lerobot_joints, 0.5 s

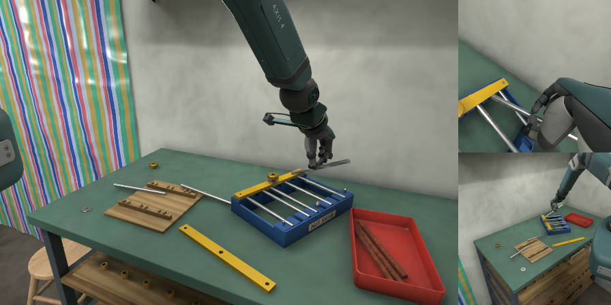R joints 46 66 75 -1 -8, 554 -501 103, -2 -10 -99, 77 -64 5, 0, tips 17 35 107, 19 55 109, 6 44 63. Torso joints 765. Base. Camera -112 -331 393, 93 8 -36, 9 -100 0
{"j1.pos": 46.2, "j2.pos": 65.6, "j3.pos": 74.7, "j4.pos": -0.6, "j5.pos": -8.2, "grip.pos": 0, "thumb_x.pos": 17.4, "thumb_y.pos": 35.0, "thumb_z.pos": 107.0, "index_x.pos": 18.7, "index_y.pos": 55.0, "index_z.pos": 109.1, "middle_x.pos": 6.5, "middle_y.pos": 44.5, "middle_z.pos": 63.0, "t1.pos": 765.3, "forward.pos": 0.0, "left.pos": 0.0, "turn_left.pos": 0.0}

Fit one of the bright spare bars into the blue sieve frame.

{"j1.pos": 46.2, "j2.pos": 68.0, "j3.pos": 73.2, "j4.pos": -1.4, "j5.pos": -7.4, "grip.pos": 0, "thumb_x.pos": 19.1, "thumb_y.pos": 47.0, "thumb_z.pos": 100.5, "index_x.pos": 21.2, "index_y.pos": 43.9, "index_z.pos": 102.1, "middle_x.pos": 6.4, "middle_y.pos": 44.5, "middle_z.pos": 62.9, "t1.pos": 765.4, "forward.pos": 0.0, "left.pos": 0.0, "turn_left.pos": 0.0}
